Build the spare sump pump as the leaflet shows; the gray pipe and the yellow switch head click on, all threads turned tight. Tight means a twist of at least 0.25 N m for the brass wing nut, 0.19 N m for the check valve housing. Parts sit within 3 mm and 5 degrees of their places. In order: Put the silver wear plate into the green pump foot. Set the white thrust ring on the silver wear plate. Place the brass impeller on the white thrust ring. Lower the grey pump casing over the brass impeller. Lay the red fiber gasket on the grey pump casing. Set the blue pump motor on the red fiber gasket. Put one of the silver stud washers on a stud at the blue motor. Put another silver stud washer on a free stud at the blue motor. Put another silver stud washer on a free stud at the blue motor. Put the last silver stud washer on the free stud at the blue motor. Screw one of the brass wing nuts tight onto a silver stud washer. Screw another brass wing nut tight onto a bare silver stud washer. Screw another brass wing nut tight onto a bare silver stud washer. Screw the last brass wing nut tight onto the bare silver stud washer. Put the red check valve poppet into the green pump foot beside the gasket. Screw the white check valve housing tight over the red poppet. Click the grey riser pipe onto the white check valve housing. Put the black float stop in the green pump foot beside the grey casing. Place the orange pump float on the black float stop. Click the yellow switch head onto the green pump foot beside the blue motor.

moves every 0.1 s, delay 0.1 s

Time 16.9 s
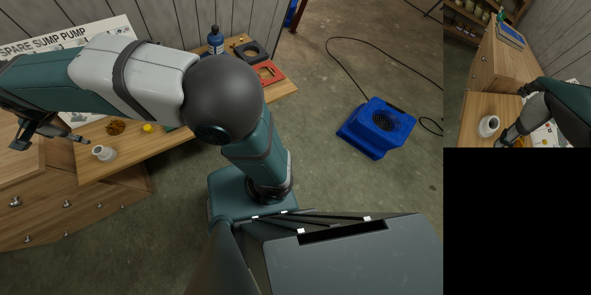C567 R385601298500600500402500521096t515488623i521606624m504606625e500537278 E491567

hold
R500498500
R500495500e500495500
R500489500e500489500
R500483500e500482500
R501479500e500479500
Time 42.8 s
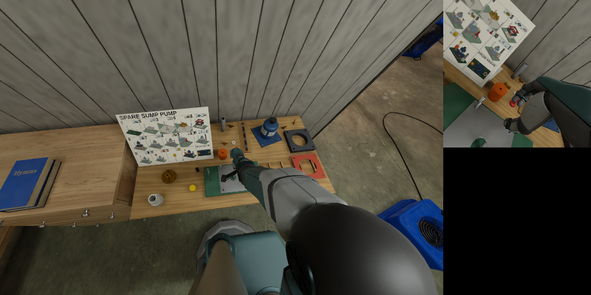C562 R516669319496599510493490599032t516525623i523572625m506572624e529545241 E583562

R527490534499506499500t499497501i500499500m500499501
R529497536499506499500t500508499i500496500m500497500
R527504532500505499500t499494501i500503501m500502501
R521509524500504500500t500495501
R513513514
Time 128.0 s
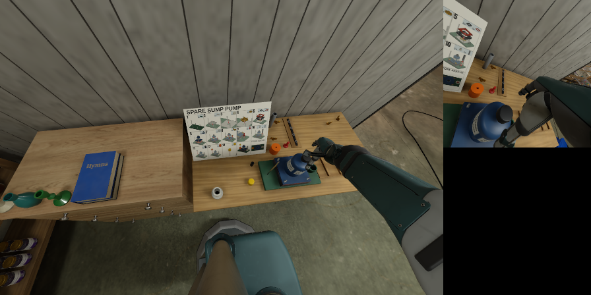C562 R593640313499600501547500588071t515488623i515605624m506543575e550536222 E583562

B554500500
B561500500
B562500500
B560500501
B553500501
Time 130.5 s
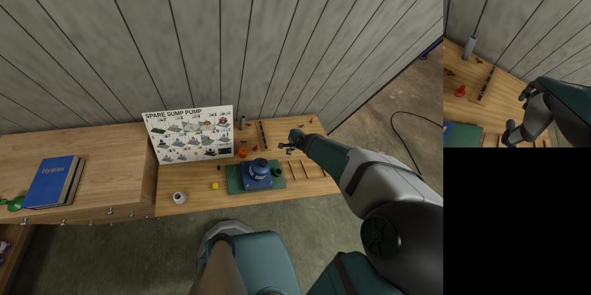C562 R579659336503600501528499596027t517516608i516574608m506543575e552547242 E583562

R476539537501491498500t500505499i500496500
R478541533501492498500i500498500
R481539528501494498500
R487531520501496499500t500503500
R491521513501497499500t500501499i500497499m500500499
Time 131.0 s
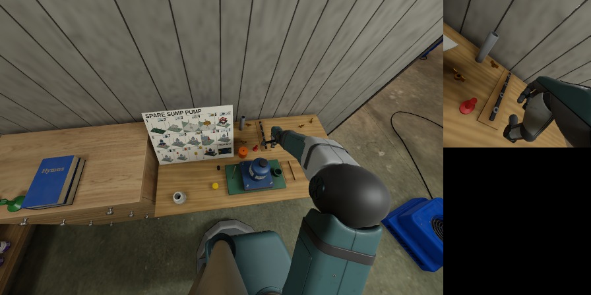C562 R568679353506600501514498599017t517523606i517568608m506543575e551564260 E583562

R495511506t500506498i501492497m500500497
R498503502501500500500t500502499i500498499m500500499
Rt501501501i500503501m500500501
hold
R500501500t500499501
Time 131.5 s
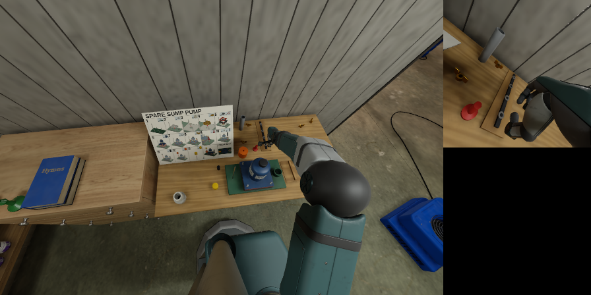C562 R567683356507600502513497599012t517527606i518566607m506543574e550570264 E583562

R500507500
R500514499
R500521499
R500525499
R500523500
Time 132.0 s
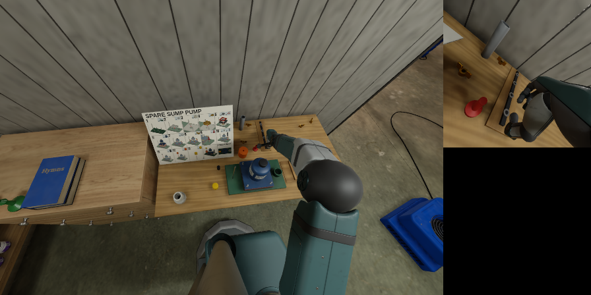C562 R567689355506600502513497599014t517526606i518568608m506543574e551573265 E583562

R500517500
R500509500
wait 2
R500501499
R500502499
hold
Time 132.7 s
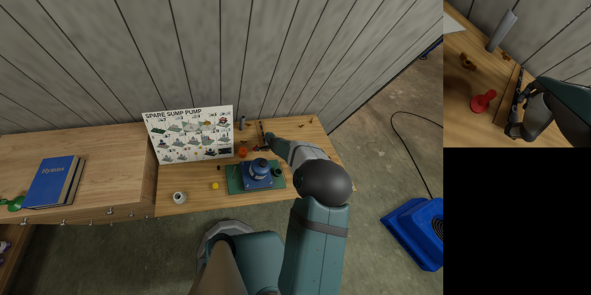C562 R567695356507600502513497599014t517527606i518568608m506543574e551578268 E583562

Ri499499500
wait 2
R501501500
Rt501504500i501495500
Rt501505500
Ri501495500
Ri500495500
hold
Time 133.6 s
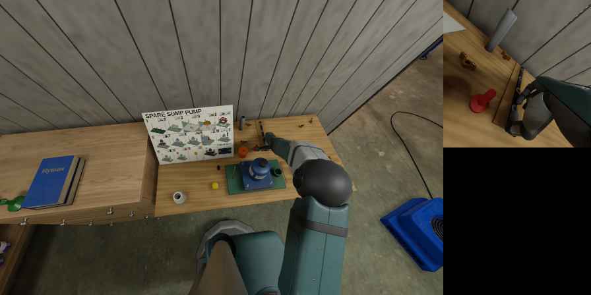C562 R567696356507600502513497599007t518531606i518563607m506543574e551578268 E583562

Rt500502500i500496500
Rt500502500i501496500
Rt500503501i501496501
Rt500499500i500500501
Rt500501499i500499499m500500499
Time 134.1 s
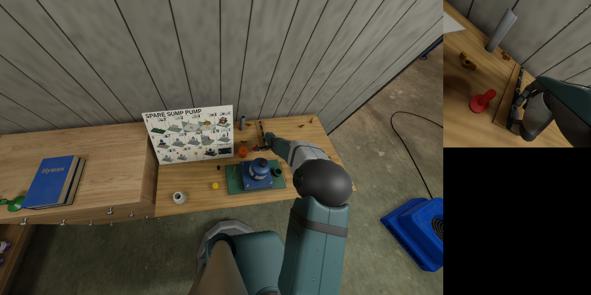C562 R567695356507600502513497599003t518533606i519558608m506543574e551578268 E583562

Rm500500497
Rt500502499i500498499
Rm500500497
Rm500500497
Rm500500497
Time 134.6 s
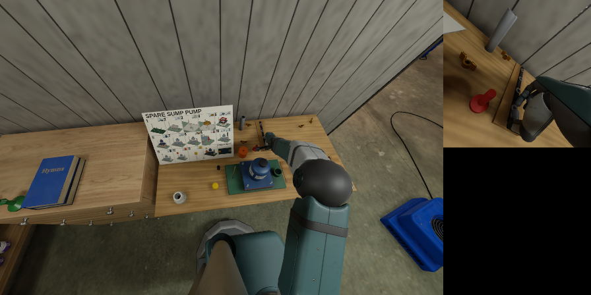C562 R567696356507600502513497599002t518533606i518558608m506543571e551578268 E583562

R500500500t500502499i500496499
R500497500t501504498i501494498m500500497
R500492499m500500497
R500488498t500506498i501494497m500500497
R500485495m500501498
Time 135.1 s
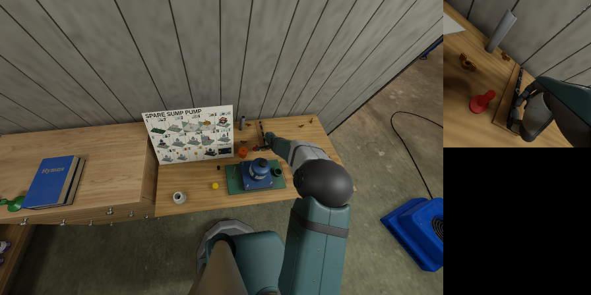C562 R567694355507600502513497599002t518533606i518558608m506543566e551577267 E583562

R499478489
R499468482m500501498
R499459474500501500500
R500456468
R506461461500503500500
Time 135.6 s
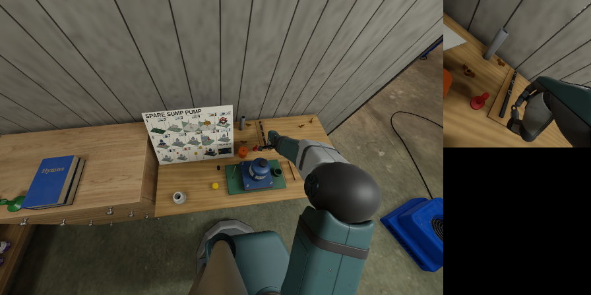C562 R566681348507600503513497599003t517533607i518558608m506544563e550564260 E583562

R512469455499504500500
R518482450499506500500
R520492447499507500500
R512498445499506500500
R501499444499504500500
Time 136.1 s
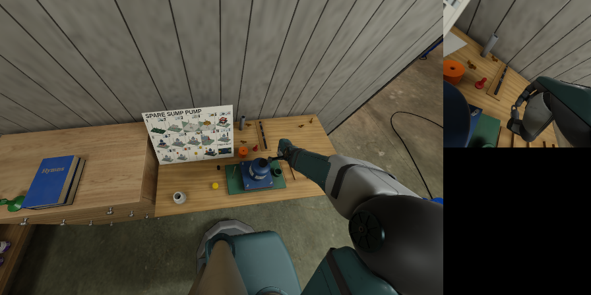C562 R572668325507600502521496598003t517533607i518558608m506545563e550547243 E583562

R486500446499501500500
R476501451499498500500
R473507460499496500500
R476513468499496500500
R485518481
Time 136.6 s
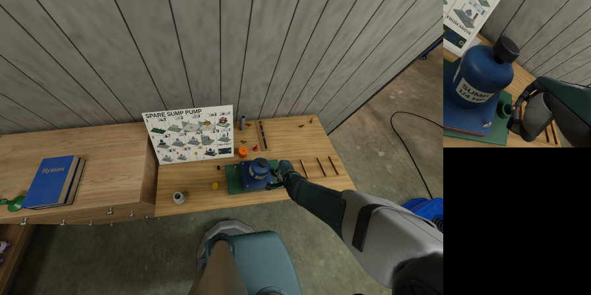C562 R565668300507600502522496598003t517533607i518558608m506545563e547539230 E583562

R492518492
R497512498
R499505499500500500500
hold
hold
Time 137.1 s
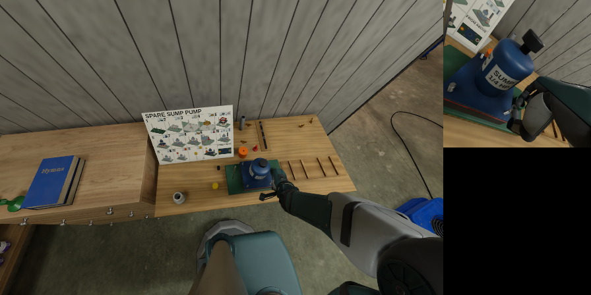C562 R561675294507600502520497598003t517533607i518558608m506545563e547541234 E583562

R501502501
R501504501
R501505500
R500505499
R500504500
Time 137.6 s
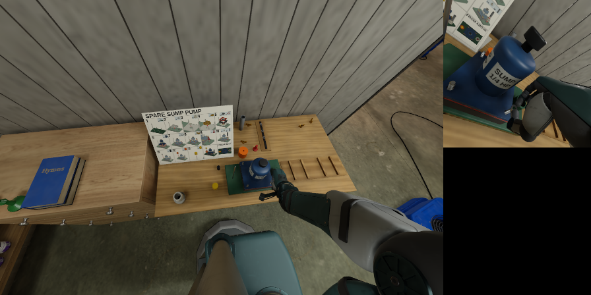C562 R561676294507600502520497598003t517533607i518558608m506545563e547542235 E583562

R500503500
R500503500
R500504499
R500504500
R500503500
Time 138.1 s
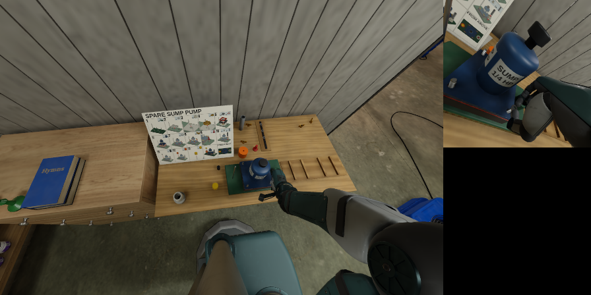C562 R561678294507600502520497598003t517533607i518558608m506545563e548543237 E583562

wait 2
R500500500
hold
R500501500
R500504500
R500508500t500504498i501495498
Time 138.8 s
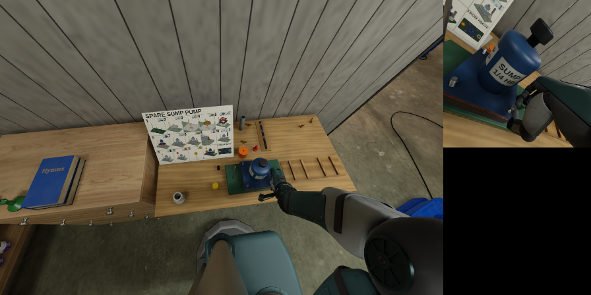C562 R561679295507600502520497598003t517533607i518558608m506545563e548544238 E583562

R500507499t500502499i500498499
Rt500499500i500501500
Rt500496501i500504500
Rt500494501i499506500
Rt500496500i499507500m500499505
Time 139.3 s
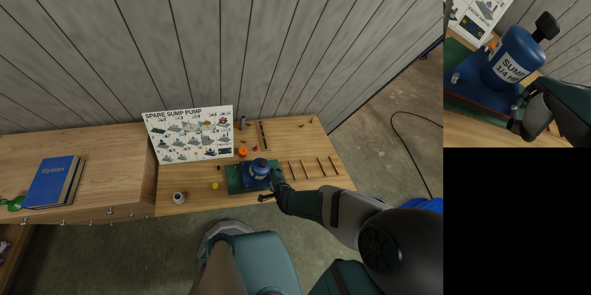C562 R561681294507600502520497598005t517532607i518559608m506545563e549545240 E583562

Rt500498499m500500506
Rt500500499m500500506
Rm500500506
Rm500499505
hold
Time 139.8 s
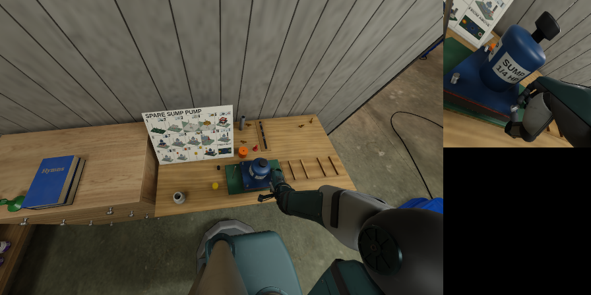C562 R561681294507600502520497598012t517528607i517566608m506544570e549545240 E583562

Rm500500502
hold
R500499500t500498500i500501500
R500493501
R500485503
R501475510i500501499
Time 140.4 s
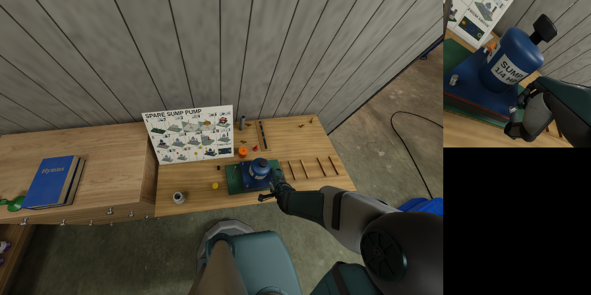C562 R561680295507600502520497598014t517527607i517567608m506543574e548544239 E583562

R503470519
R510474529
R516483537500501500500
R522492543500502500500
R525497546500502500500
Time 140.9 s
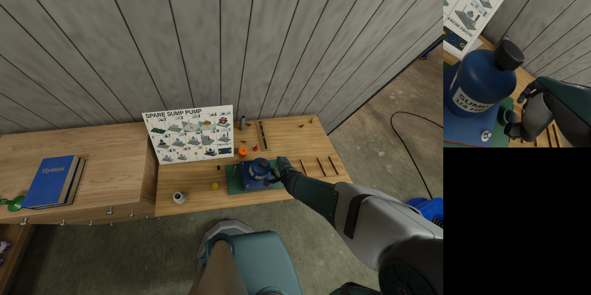C562 R566668308507600502520497598014t517526607i517568607m506543574e547541233 E583562

R523500548
R518500551
R508500553501499500500
R499500553501497500500
R489501552501495500500
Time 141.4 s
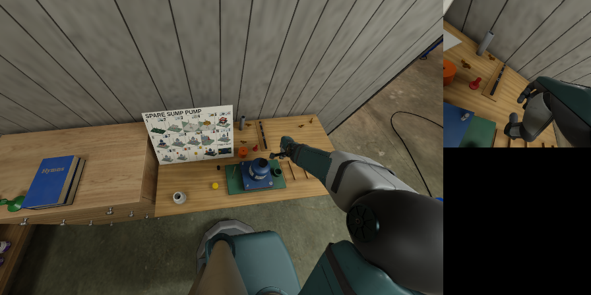C562 R574668334506600501521498598014t517526607i517568607m506543574e551550246 E583562

R483503551501495500500
R482510549501495500500
R484517547501495500500
R488525541
R493529533501498500500
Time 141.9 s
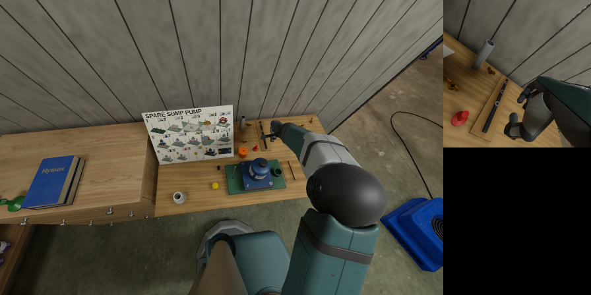C562 R567673360507600502512498599014t517526607i517568607m506543574e550564260 E583562

R496526522
R498519514
R499510506
hold
hold
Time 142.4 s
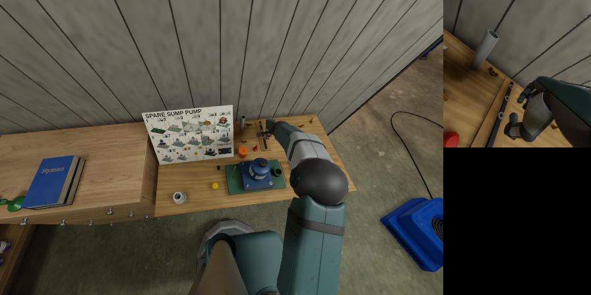C562 R566683368506600502511497599014t517526607i517568607m506543574e550578268 E583562

hold
R500507500
R501515500
R501523499
R500525499
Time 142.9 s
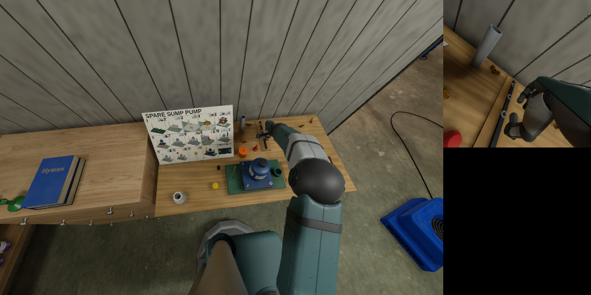C562 R566687368506600502511497599014t517526607i517568607m506543574e550580269 E583562

R500523499
R500516500
R500509499
hold
hold
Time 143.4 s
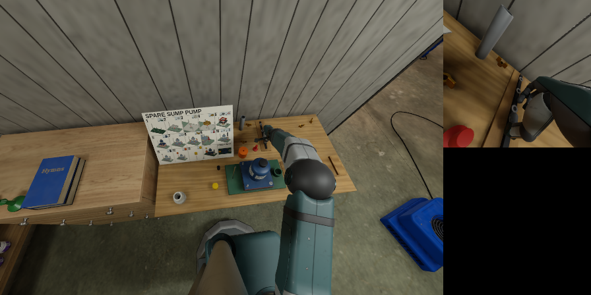C562 R566695368506600502511497599014t517526606i517568607m506543574e550586272 E583562

hold
R500501500
R500502500
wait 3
R500501500t500505500i500495500
hold
hold
Ri501495500
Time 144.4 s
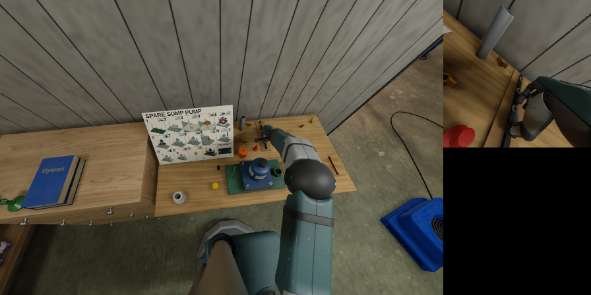C562 R566696368506600502511497599009t517530606i518565607m506543574e550587272 E583562

hold
Rt500501500i500496500
Rt500502501i500496501
Rt500503501i500496501
Rt501504500i501496500
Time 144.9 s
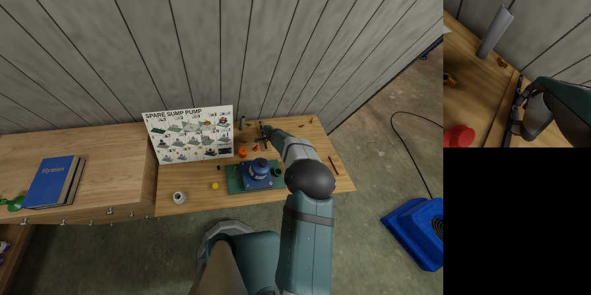C562 R566696368506600502511497599004t517532606i518559607m506543574e550587272 E583562

Rt501500499i500499499
Rt501502498i501498498m500500498
Ri500498498m500500497
Ri500497499m500500497
Rm500500497
